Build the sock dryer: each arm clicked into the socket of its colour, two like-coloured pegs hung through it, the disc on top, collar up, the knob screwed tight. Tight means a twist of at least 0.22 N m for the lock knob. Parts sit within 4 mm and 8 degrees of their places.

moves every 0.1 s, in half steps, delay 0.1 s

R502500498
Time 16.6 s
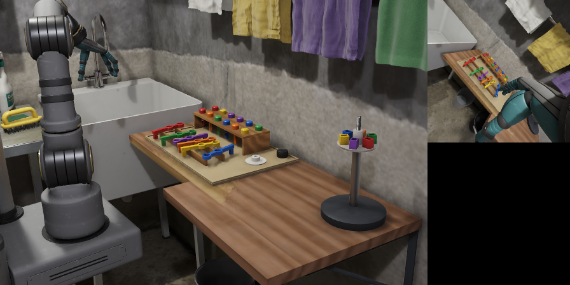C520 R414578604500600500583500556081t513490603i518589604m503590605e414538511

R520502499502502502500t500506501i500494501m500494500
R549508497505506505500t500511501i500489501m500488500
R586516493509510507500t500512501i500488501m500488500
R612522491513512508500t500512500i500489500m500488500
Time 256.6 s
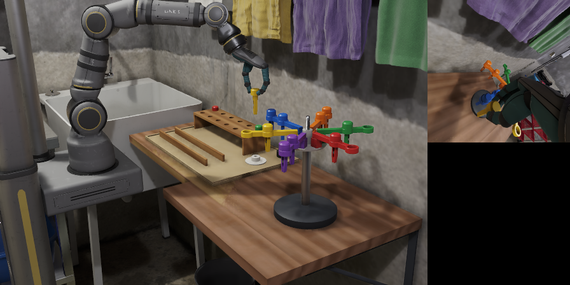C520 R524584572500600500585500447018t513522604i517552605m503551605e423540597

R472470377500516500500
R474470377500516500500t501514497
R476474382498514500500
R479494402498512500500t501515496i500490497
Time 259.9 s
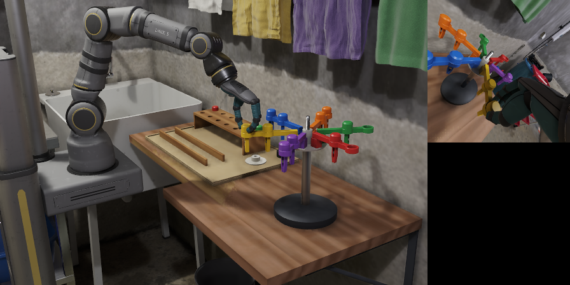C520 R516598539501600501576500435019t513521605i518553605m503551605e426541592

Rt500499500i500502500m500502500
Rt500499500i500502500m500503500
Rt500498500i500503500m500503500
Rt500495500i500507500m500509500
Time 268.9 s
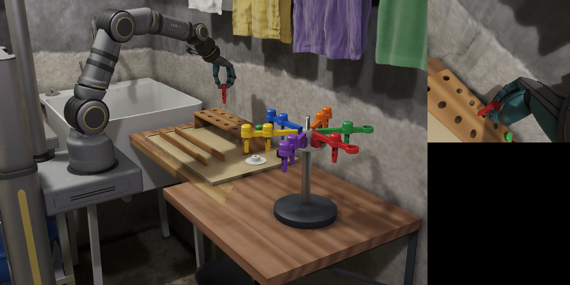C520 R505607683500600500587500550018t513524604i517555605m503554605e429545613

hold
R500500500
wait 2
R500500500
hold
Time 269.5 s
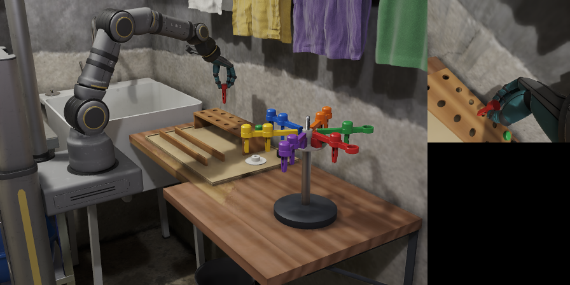C520 R505607682500600500587500550018t513524604i518555605m503553605e429545613

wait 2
B500497500
R502500500 B500490500
B500479501
B500467501
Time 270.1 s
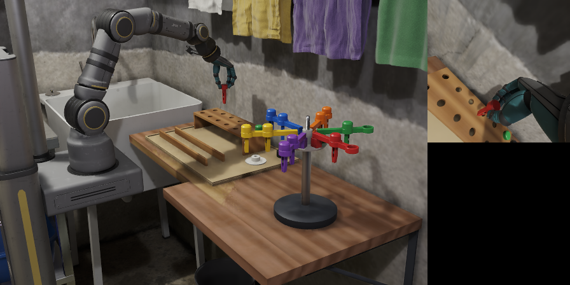C520 R506607682500600500587500550018t513524604i518555605m503553605e430545612

B500457501
B501449501
B501443501
B500438501
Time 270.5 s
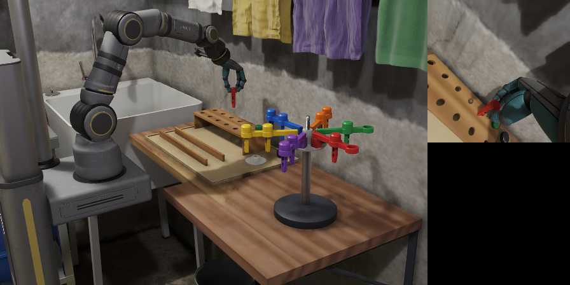C520 R514607666500600500587500550018t513524604i518555605m503553605e439545597

B500434502
B501433502
B501434501
B500437501
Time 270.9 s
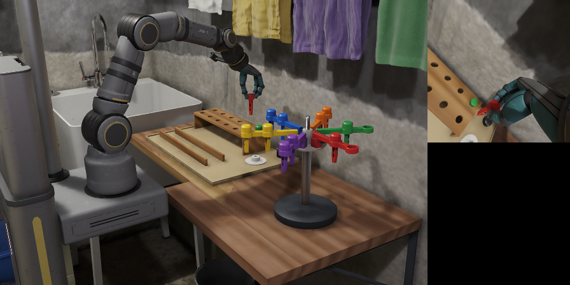C520 R528607642500600500586500550018t513524604i518555605m503553605e453545573

B500442502
B500449502
B501457501
B501467500
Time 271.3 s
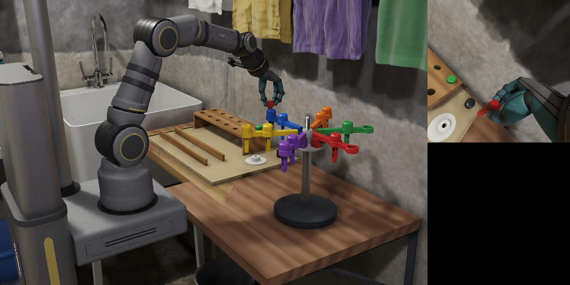C520 R541607621500600500586500551018t513524604i518555605m503553605e465545551

Rt503519493 B500477500
B500488500
hold
hold
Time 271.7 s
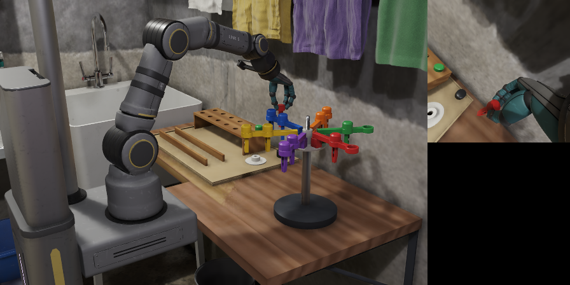C520 R546607611499600500586500551018t513524604i518555605m503553605e471545542

hold
hold
R503494496
R503472492
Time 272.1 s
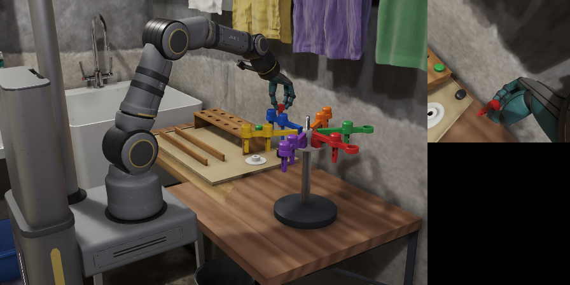C520 R546607612500600500586500551018t513524604i518555605m503553605e471545542

R505446480
R510426453
R516418425
R523416404
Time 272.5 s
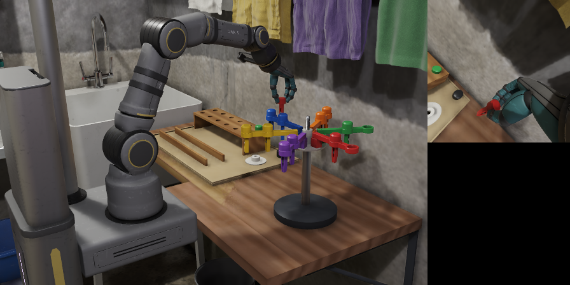C520 R547600609500600500586500551018t513524604i518555605m503553605e469543539

R524420394
R527430387
R528440383
R529452377
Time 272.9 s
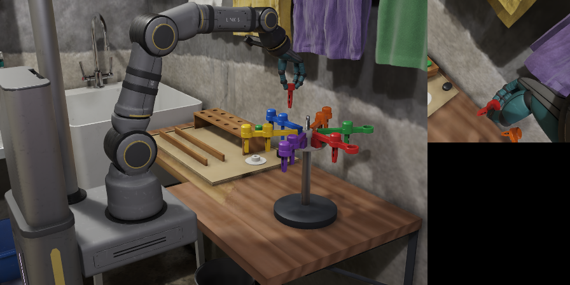C520 R551586591500600500586500551018t513524604i518555605m503553605e464540532

R531462373500502500500
R532474371
R532482369
R530486369
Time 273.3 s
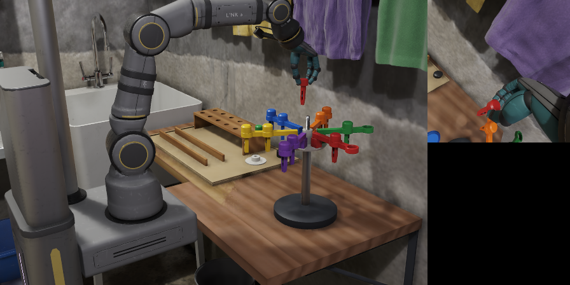C520 R556579569500600500587500550018t513524604i518555605m503553605e462539527

R530490369
R530496369
R532498369
R532500367498502500500
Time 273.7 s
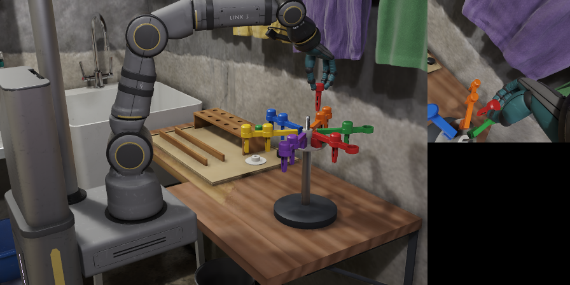C520 R561577546500600501587500550018t513524604i518555605m503553605e463539524

R532500369
R532502369
R529504375
R524518398
